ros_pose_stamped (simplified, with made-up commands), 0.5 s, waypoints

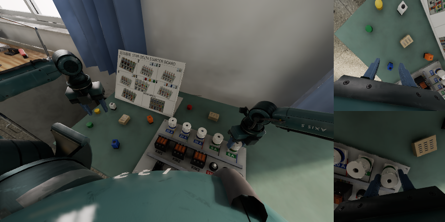R 465 -131 53, 0 0 -100, 54 -84 0, 48. L 302 448 171, 2 -1 -100, 65 -76 2, 52. Base. Head 25 47. Camera 102 34 549, 62 29 -73, 42 -91 0
right_pose: {position: {x: 0.4654, y: -0.1307, z: 0.0532}, orientation: {x: 0.960, y: 0.281, z: 0.001, w: 0.000}}
right_gripper: {position: 0.0484}
left_pose: {position: {x: 0.3022, y: 0.4483, z: 0.1709}, orientation: {x: 0.937, y: 0.349, z: 0.006, w: 0.008}}
left_gripper: {position: 0.0522}
base: {forward: 0.0000, left: 0.0000, turn_left: 0.000}
head: {pan: 0.435, tilt: 0.820}

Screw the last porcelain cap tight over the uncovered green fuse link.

right_pose: {position: {x: 0.4653, y: -0.1308, z: 0.0538}, orientation: {x: 0.646, y: 0.763, z: 0.001, w: 0.001}}
left_pose: {position: {x: 0.3022, y: 0.4482, z: 0.1710}, orientation: {x: 0.937, y: 0.349, z: 0.006, w: 0.008}}
base: {forward: 0.0000, left: 0.0001, turn_left: 0.000}
